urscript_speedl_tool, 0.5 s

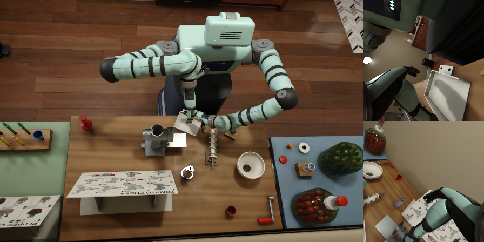R 150 1020 478, 0 100 0, 11 0 -99, 81, tips 13 -10 103, 18 89 104, 3 90 105. L 225 1340 557, -40 91 -11, 70 23 -68, 81, tips 13 27 93, 18 -105 94, 4 -105 95. Base. Camera 2173, 11 92 38, 99 -12 0

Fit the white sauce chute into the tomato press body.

speedl(in_tool([0.000, 0.000, 0.000, 0.00, 0.00, 0.00]), a=5) # right
rq_move(0) # right
set_thumb([0.000, 0.000, 0.000]) # right
set_index([0.000, 0.000, 0.000]) # right
set_middle([0.000, 0.000, 0.000]) # right
speedl(in_tool([0.008, 0.028, -0.012, 0.20, 0.00, 0.68]), a=5) # left
rq_move(0) # left
set_thumb([0.000, 0.000, 0.000]) # left
set_index([0.000, 0.000, 0.000]) # left
set_middle([0.000, 0.000, 0.000]) # left
set_base([0.000, 0.000, 0.000])
